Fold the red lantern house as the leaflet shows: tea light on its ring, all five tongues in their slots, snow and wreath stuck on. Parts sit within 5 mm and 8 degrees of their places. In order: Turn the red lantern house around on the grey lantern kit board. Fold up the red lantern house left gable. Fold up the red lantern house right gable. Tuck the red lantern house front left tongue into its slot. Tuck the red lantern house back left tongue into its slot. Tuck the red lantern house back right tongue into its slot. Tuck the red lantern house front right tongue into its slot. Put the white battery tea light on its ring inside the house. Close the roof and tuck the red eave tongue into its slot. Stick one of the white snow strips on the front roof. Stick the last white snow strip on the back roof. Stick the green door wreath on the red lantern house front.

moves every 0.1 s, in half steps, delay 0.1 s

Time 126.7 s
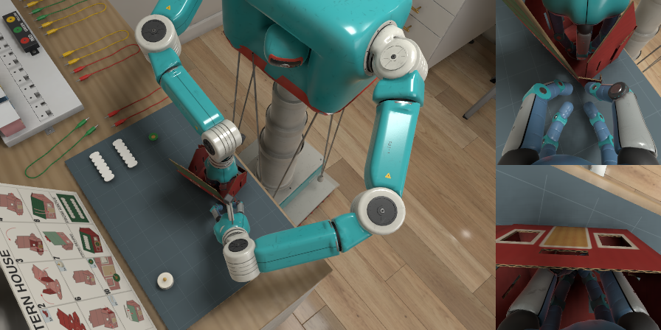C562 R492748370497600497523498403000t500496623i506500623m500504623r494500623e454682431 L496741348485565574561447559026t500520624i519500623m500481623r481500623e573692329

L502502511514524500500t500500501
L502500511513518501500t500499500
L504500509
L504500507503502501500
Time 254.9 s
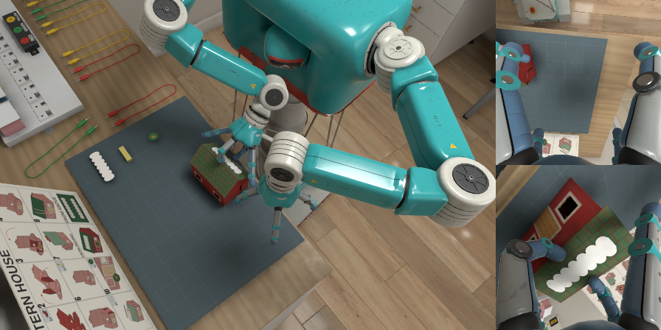C562 R496729376451573452448432449044t500471611i590500614m500528611r406500611e459661425 L523705338500600500600500495126t500583617i582500617m500417617r418500617e594653323

R501498502t500502499i501500499r504500503
R501496502i499500501r505500504
R505492504t500502500i504500496m500502501r497500498
R508486509m500503502
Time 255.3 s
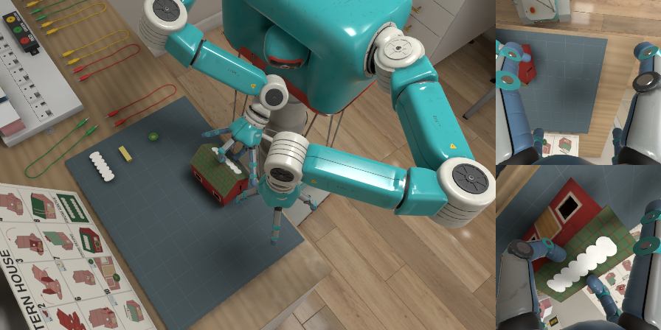C562 R496729376451573452448432449038t500472610i592500612m500524609r409500613e459661425 L523705338500600500600500495126t500583617i582500617m500417617r418500617e594653323

R517474518
R519462526i502500498
R504448543i502500498
R480442557i502500498
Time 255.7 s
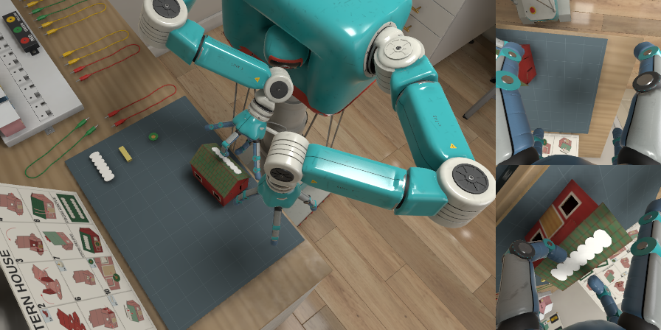C562 R499723381451573452448432449039t500473611i592500612m500526611r404500609e458657426 L523705338500600500600500495126t500583617i582500617m500417617r418500617e594653323

R441448563i504500496e435460536
R407460555503500498500e409458558
R385480529511502488500
R377498502521506477500
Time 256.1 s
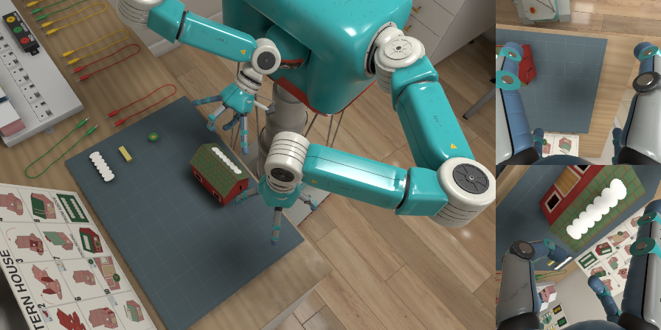C562 R487714391452574452448432448039t500473611i592500612m500526611r404500609e446650433 L523705338500600500600500495126t500583617i582500617m500417617r418500617e594653323

R375508485524506472500
R375510478524506472500 L498498504
R375512478523506473500e448506570 L482504524
R375512478523504473500e465510552 L464512548
